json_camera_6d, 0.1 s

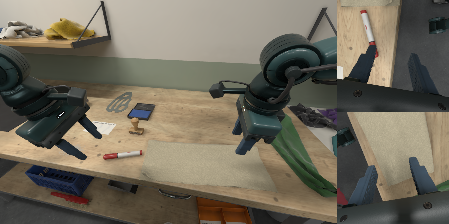R 181 73 350, 2 72 70, 19 -69 70, 49. L -197 82 340, 29 71 64, -29 70 -65, 50. Base. Head 0 34. Camera 1075, 0 -83 -56
{"right": {"position": [0.181, 0.073, 0.350], "rotation": [-0.981, -0.119, 0.154, 0.193, -0.686, 0.701], "gripper": 0.049}, "left": {"position": [-0.197, 0.082, 0.340], "rotation": [0.914, 0.001, -0.407, -0.290, 0.703, -0.649], "gripper": 0.050}, "base": [0.000, 0.000, 0.000], "head": [0.000, 0.600]}

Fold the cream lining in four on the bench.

{"right": {"position": [0.181, 0.073, 0.364], "rotation": [-0.941, -0.209, 0.267, 0.338, -0.640, 0.689], "gripper": 0.060}, "left": {"position": [-0.168, 0.086, 0.346], "rotation": [0.866, 0.121, -0.485, -0.438, 0.654, -0.617], "gripper": 0.060}, "base": [0.000, 0.000, 0.000], "head": [0.000, 0.600]}
